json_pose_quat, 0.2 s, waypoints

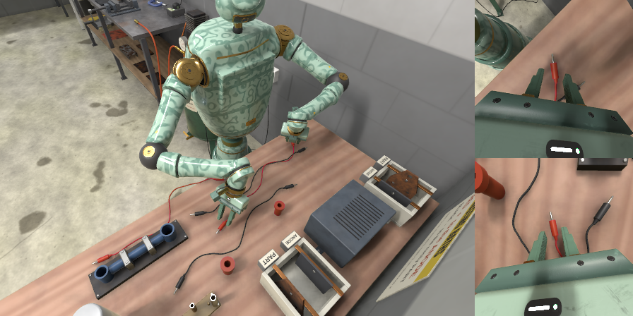R 451 -378 37, 11 -42 -90, -96 -27 0, 30. L 324 108 36, -22 34 -91, 83 55 0, 39. Base. Camera 798 -599 842, -51 41 -76, 62 78 0
{"right": {"position": [0.451, -0.378, 0.037], "rotation": [0.136, 0.777, -0.588, 0.176], "gripper": 0.030}, "left": {"position": [0.324, 0.108, 0.036], "rotation": [0.184, -0.463, -0.861, -0.100], "gripper": 0.039}, "base": [0.000, 0.000, 0.000]}

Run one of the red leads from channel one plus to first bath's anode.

{"right": {"position": [0.452, -0.386, 0.020], "rotation": [0.133, 0.779, -0.586, 0.179]}, "left": {"position": [0.319, 0.115, 0.019], "rotation": [0.183, -0.463, -0.861, -0.100]}}
